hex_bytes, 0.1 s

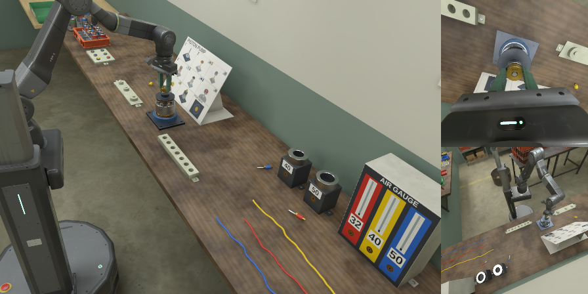R -189 742 1456, 0 100 0, -79 -1 61, 35. Base. Camera 911, 5 58 81, 100 -8 0

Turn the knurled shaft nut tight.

8007F980180080080081E800800800
